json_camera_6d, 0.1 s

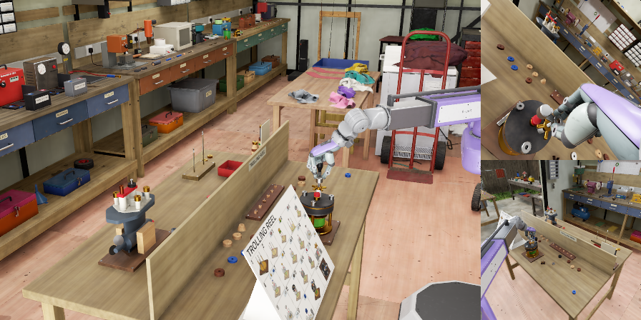R 275 52 1807, 0 93 36, -97 -9 24, 13, tips 15 33 122, 24 59 122, 6 62 123, -8 28 64, -17 31 56. Base. Camera 907, 0 -93 -36
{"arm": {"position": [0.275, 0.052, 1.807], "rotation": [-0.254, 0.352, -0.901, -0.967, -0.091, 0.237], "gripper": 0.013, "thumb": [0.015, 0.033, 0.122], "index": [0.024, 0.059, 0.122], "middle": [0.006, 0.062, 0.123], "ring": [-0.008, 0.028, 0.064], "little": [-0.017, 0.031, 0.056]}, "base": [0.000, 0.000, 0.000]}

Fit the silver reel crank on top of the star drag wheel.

{"arm": {"position": [0.275, 0.052, 1.807], "rotation": [-0.279, 0.344, -0.896, -0.960, -0.094, 0.263], "gripper": 0.001, "thumb": [0.016, 0.046, 0.117], "index": [0.023, 0.055, 0.121], "middle": [0.005, 0.053, 0.119], "ring": [-0.008, 0.028, 0.062], "little": [-0.017, 0.031, 0.057]}, "base": [0.000, 0.000, 0.000]}
